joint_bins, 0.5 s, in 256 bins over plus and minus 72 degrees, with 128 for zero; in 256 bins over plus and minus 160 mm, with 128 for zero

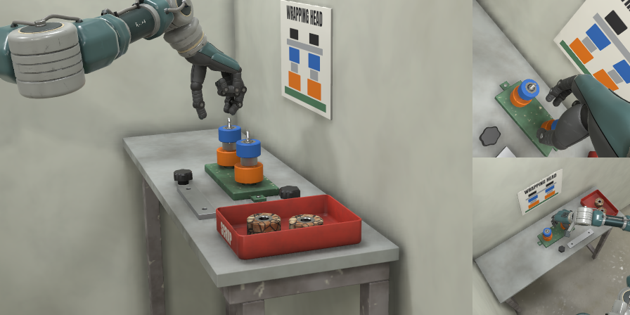R joints 69 85 -61 114 72 -65 33, 503 -362 150, 0 0 -100, 100 -3 0, 47, tips 15 16 124, 24 78 125, 6 78 125, -10 40 66, -21 39 59. Torso joints 633. Base. Camera -349 -1557 455, 58 77 -26, 79 -61 -3

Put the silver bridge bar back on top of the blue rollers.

115 155 107 144 102 154 163 121 128 129 129 128 128 128 128 127 128 128 128 128 128 128 128 128 128 128 128
